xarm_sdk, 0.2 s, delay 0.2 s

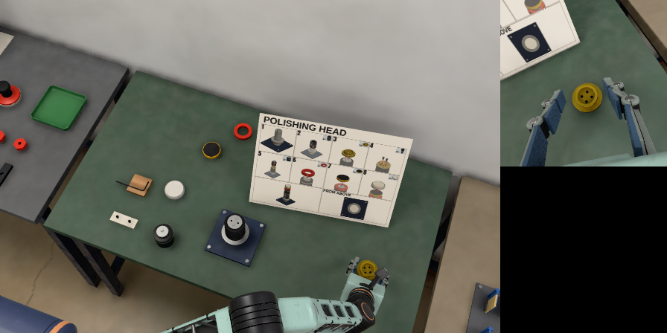R 424 -506 61, 70 -16 -70, -22 -97 0, 66. Base. Camera -153 -289 1614, 47 10 -88, 20 -98 0
arm.set_servo_cartesian([424.3, -505.8, 61.4, -179.7, -45.9, -13.1])
arm.set_gripper_position(406)
base.move(0.0, 0.0, 0.0)

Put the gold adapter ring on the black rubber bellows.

arm.set_servo_cartesian([428.4, -505.3, 49.9, -179.9, -46.0, -13.6])
